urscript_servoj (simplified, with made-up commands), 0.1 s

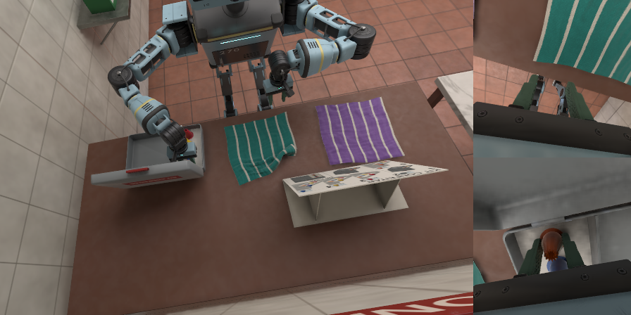R joints 126 49 -103 89 -92 75 -138, 596 -315 838, 14 0 -99, -2 -100 0, 33. L joints 127 35 -88 123 96 -91 93, 405 111 910, 0 -1 -100, 10 -100 1, 47. Torso joints 345. Base. Camera 1087 -67 1816, -44 -4 -90, 15 98 -11
right: servoj([2.1997, 0.8593, -1.7904, 1.5614, -1.6114, 1.3069, -2.4046])
right: rq_move(179)
left: servoj([2.2150, 0.6089, -1.5415, 2.1386, 1.6830, -1.5927, 1.6288])
left: rq_move(147)
set_torso([0.345])
set_base([0.000, 0.000, 0.0000])

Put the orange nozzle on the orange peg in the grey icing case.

right: servoj([2.2116, 0.8569, -1.8120, 1.5613, -1.6040, 1.2941, -2.4032])
right: rq_move(186)
left: servoj([2.2159, 0.6090, -1.5410, 2.1385, 1.6839, -1.5929, 1.6287])
set_base([0.000, 0.000, -0.0001])
